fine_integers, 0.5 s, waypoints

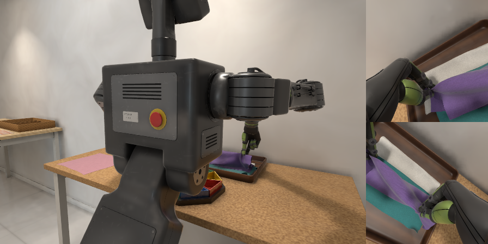R 558 -71 94, -40 8 -91, 91 1 -40, 0, tips 14 42 125, 23 47 125, 7 51 128, -10 43 56, -22 42 51. L 607 110 67, 0 -16 -99, -100 1 0, 0, tips 14 -38 125, 24 -48 125, 6 -49 126, -10 -43 56, -22 -42 51. Base. Camera -444 -347 386, 84 52 -14, 52 -85 1
55765,-7095,9376,-19624,-19533,3294,0,1390,4158,12549,2341,4693,12462,655,5083,12763,-975,4253,5592,-2193,4174,5086,60709,10980,6667,21309,-21429,1718,0,1415,-3766,12499,2399,-4808,12502,586,-4894,12550,-1017,-4344,5564,-2187,-4161,5067,0,0,0

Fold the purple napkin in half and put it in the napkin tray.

55300,-6908,8758,-19289,-19149,3859,0,1972,8216,10415,1733,2926,11575,359,2894,11360,-1064,4220,5602,-2128,4079,5161,60525,11003,6278,21165,-21214,1300,0,2018,-7645,10443,1725,-2960,11581,428,-3138,11461,-1031,-4373,5542,-2147,-4160,5067,6,-6,0
